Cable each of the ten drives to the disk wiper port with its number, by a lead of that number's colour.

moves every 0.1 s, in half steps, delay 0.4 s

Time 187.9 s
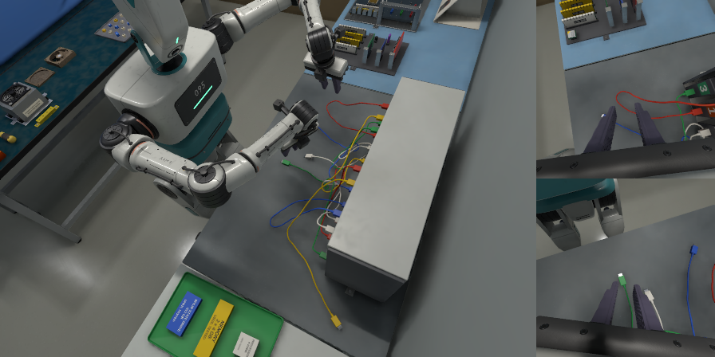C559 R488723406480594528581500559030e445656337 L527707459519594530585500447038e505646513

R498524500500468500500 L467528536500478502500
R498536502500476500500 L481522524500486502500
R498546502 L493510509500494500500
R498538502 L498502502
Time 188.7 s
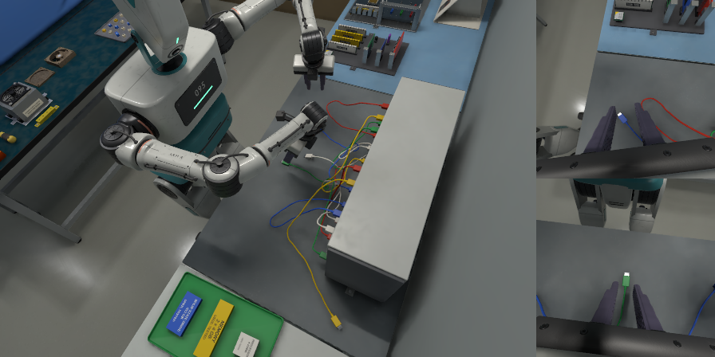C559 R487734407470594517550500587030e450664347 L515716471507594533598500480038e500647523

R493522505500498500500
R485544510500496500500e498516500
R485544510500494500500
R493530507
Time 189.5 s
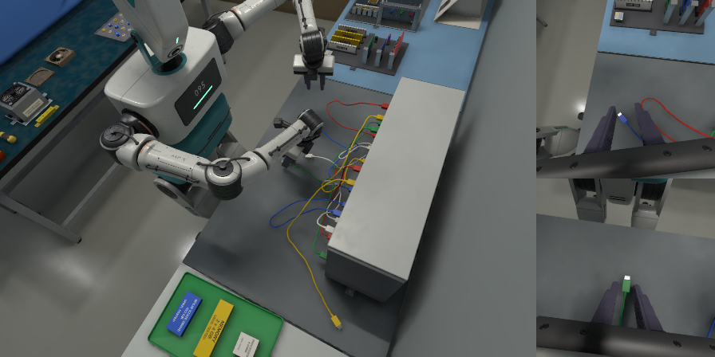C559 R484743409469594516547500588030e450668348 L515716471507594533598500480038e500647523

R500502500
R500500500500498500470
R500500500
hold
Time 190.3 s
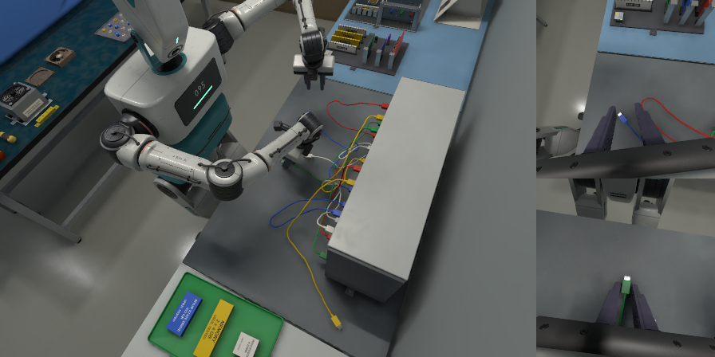C559 R484745409469594516547500588016e450669348 L515716471507594534598500480038e500647523

hold
R502476498500508500500
R506452497500516500500
R509436495500524500500
R509432495500532500500e491460475
R509436495500536500500e489462474
R509446493502536502500e489470476
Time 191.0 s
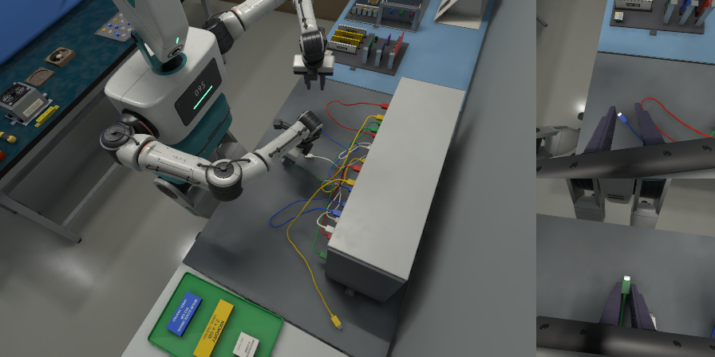C559 R485740408471594518552500585016e450667346 L515716471507594534598500480038e500647523

R507456491502536502500
R508462487500536500500 L498502498
R510468485500536500500 L492504485
R510470483502534502500 L484506468500498500500
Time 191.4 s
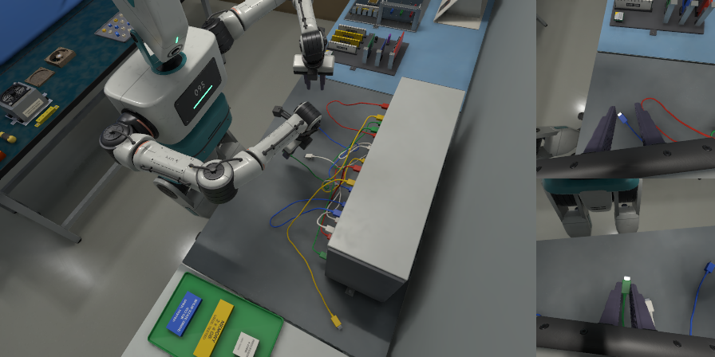C559 R487726407476594525572500569016e447659340 L515715471507594533598500480038e500646523

R508480485502528502500 L481508461
R507488489500522500500 L481508461
R505488491500520500500 L479510459e507462457
R506488487500522500500e486484484 L481510461e493412445
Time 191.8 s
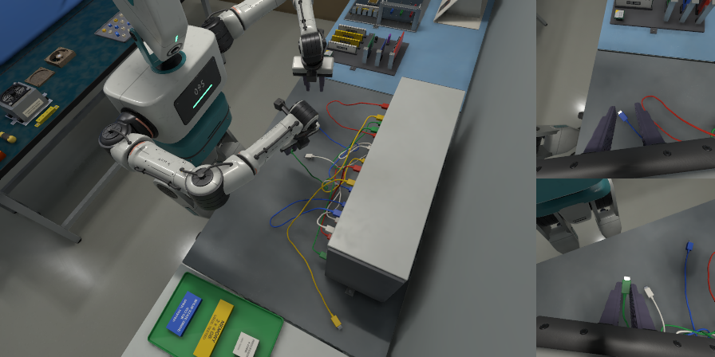C559 R489719404483594531589500547016e443655334 L513716468507594534598500481038e502645520

R508486483500528500500 L484504466500498500500e481394437
R508484481500534500500 L487502474e480416447
R508486481502536500500 Le487462474
R510486481502536500500 L498502498
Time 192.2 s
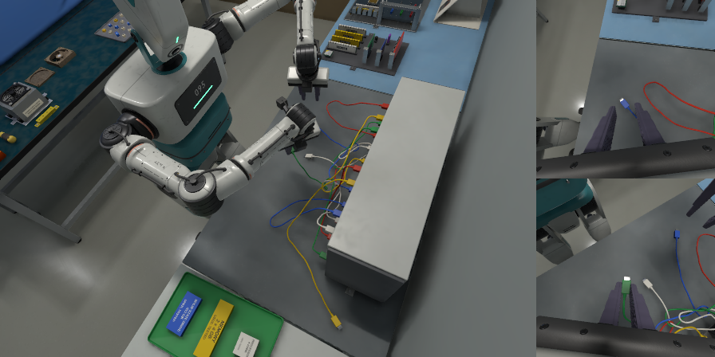C559 R490716401489593534595500530016e440653330 L509719459507594534598500481038e503636509

R510486481500536500500
R508488481500534500500
R508488481500534500500
R510488481500536500500
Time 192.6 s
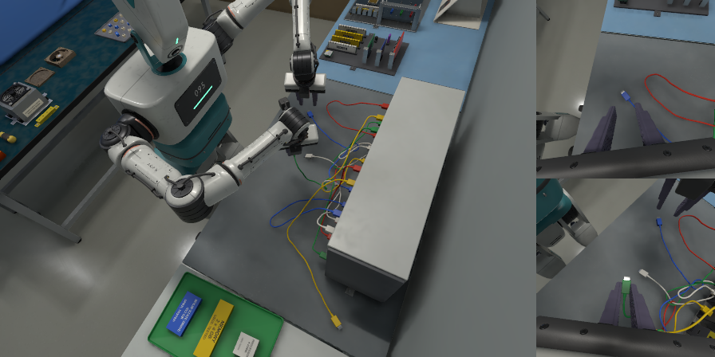C559 R492713397499593537600500504016e435650325 L507719456506594534598500482038e500625502

R508488483500536500500e481480488 L500500500500498500500
R508490483502536500500e479478487
R508488481502536500500 L500500500500500500500
R508490481500536500500
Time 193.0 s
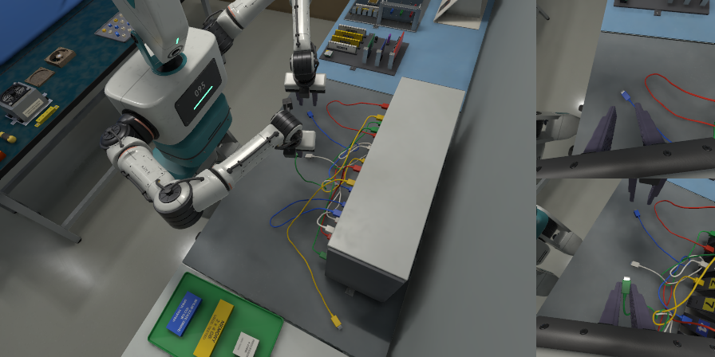C559 R494710393509593536597500476016e430647321 L507719456506594534598500482038e500625502

R508488483500536500500
R508488481500536498500
R508490481500536500500
R510490481500536500500
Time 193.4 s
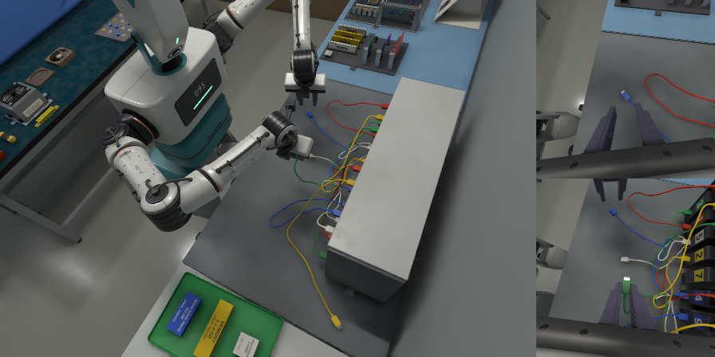C559 R496708389517593533588500453016e427644319 L507719456506594534598500482038e501625502

R510490481500536500500e488474501
R508492481500536500500
R509490479500536498500
R509490479500536498500
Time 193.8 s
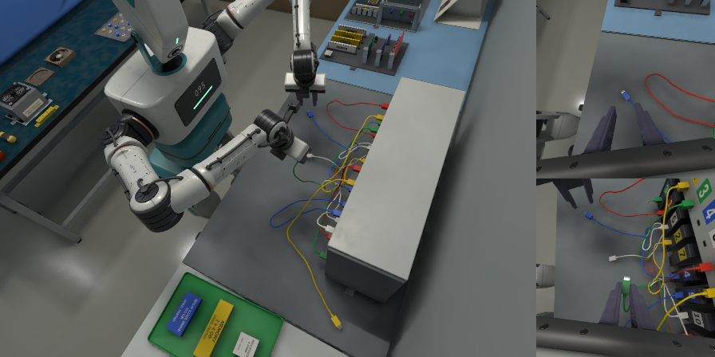C559 R498705385527593526569500428016e423640318 L507719456506594534598500482038e501625502

R511490477500536500500
R511492477500536500500
R511492477500536500500
R511490475500536500500
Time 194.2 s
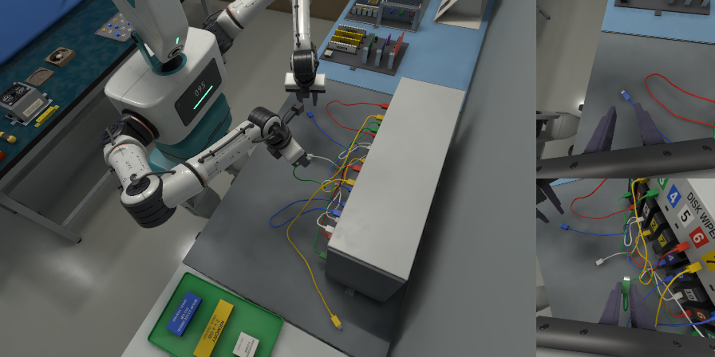C559 R500703380535592518547500412016e421635318 L507719456506594534598500482038e501625502

R513490473500536500500e501478512
R514492471500536498500e502478514
R514490471500536498500
R516490468500536500500
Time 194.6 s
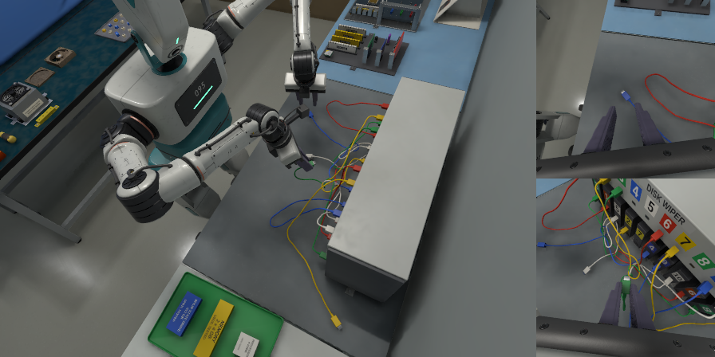C559 R503701375538592508520500402016e421631320 L507719456506594534598500482038e501625502

R519492464500536500500
R521492458498536498500
R524494453498536498500
R530502449500536500500
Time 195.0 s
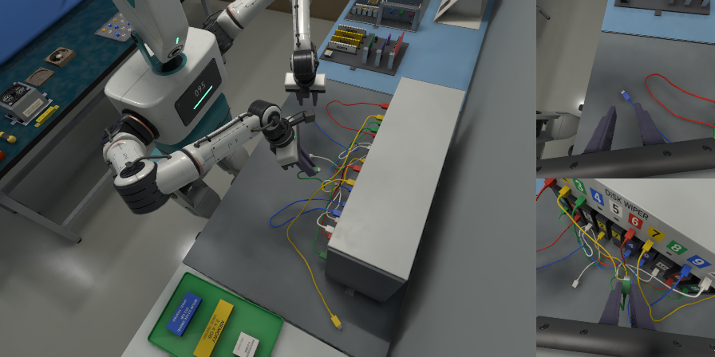C559 R506699368539592497492500400016e422628323 L507719456506594534598500482038e501625502

R542520451500534500500e530506522
R550530458498528498500
R548526468498516498500
R537518478
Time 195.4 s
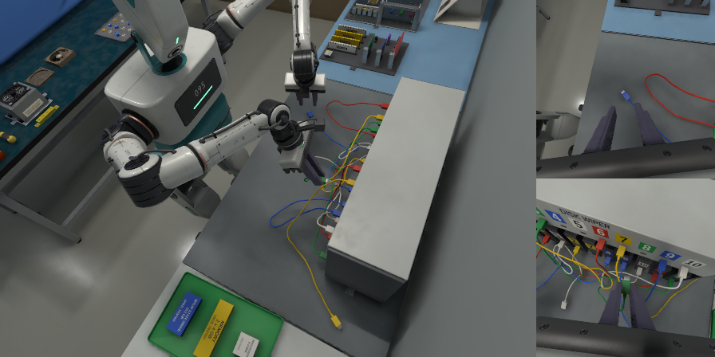C559 R512698358538592486465500406016e425627325 L507719456506594534598500482038e501625502

R517508490
hold
hold
hold
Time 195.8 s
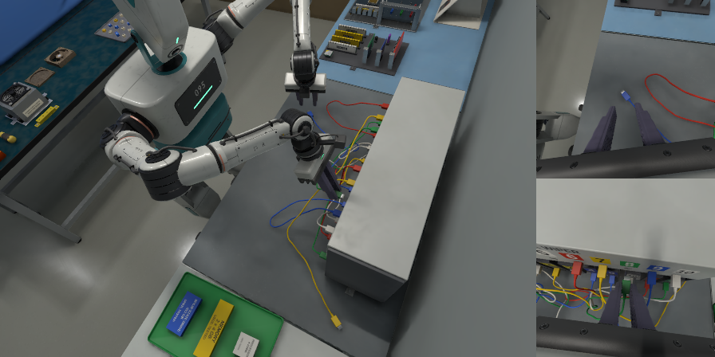C559 R521703351535592481452500412016e431630329 L507719456506594534598500482038e501625502

R506498499502498502500
R511498495503498504500
R511500495
R511500495
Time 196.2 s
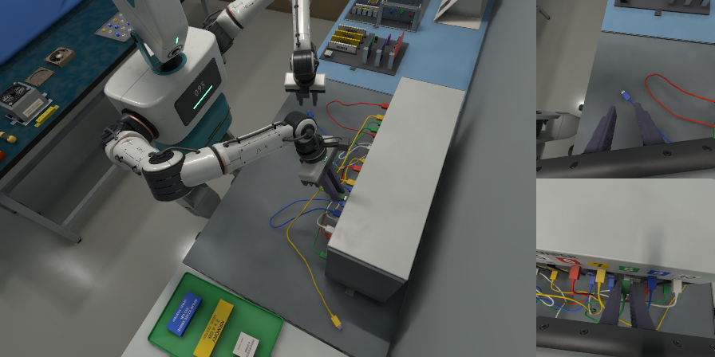C559 R522704350536591481453500412016e432631329 L507719456506594534598500482038e501625502

R513500494
R519500490498500498500
R526500487497498494500
R532500484495498491500
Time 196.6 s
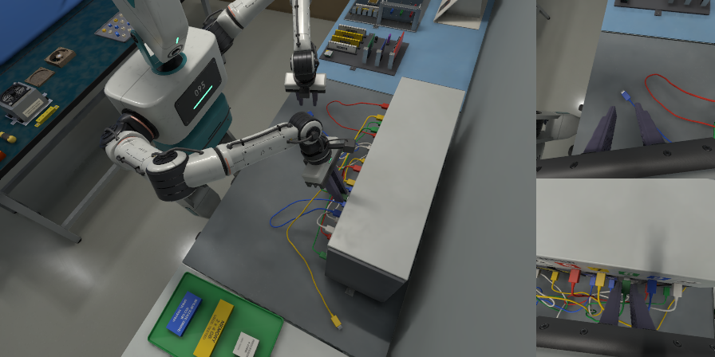C559 R524703349534592482453500412016e433632330 L507719456506594534598500482038e501625502

R537500480495500489500
R543500479496500487500
R539500481496500487500
R536500482
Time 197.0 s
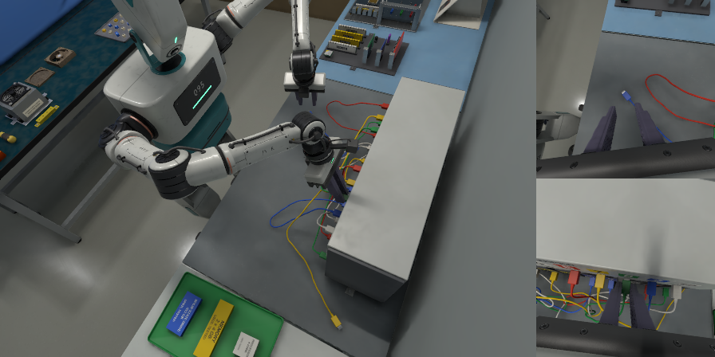C559 R525703349533593482454499411016e435634331 L506719456506594534598500482038e501625502

R526500487497500490500e496494500
R515500492499500494500e492492497
R508500497500500496500e493496495
R504500499
